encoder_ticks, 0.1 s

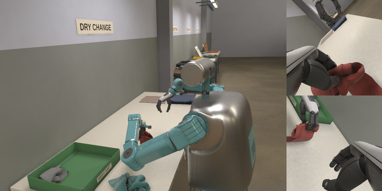R joints 72 79 -50 119 91 -64 2, 476 -312 1003, 4 3 -100, 81 58 5, 32, tips 16 23 124, 21 70 125, 4 71 126. L joints 65 17 -57 98 61 -58 -5, 515 -69 915, 11 -25 -96, -35 89 -28, 7, tips 14 -44 122, 21 -66 125, 4 -67 124. Torso joints 248. Base. Camera -203 1063 1539, 51 -82 -26, -86 -51 -5
2871,2952,1482,3396,3078,1324,2075,32,16,23,124,21,70,125,4,71,126,2784,2243,1396,3158,2738,1383,1988,7,14,-44,122,21,-66,125,4,-67,124,248,0,0,2048

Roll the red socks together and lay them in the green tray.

2871,2951,1481,3396,3077,1325,2075,33,15,23,124,21,71,125,4,71,126,2780,2277,1428,3241,2656,1355,2120,0,19,-65,111,20,-50,120,4,-60,122,248,0,0,2048
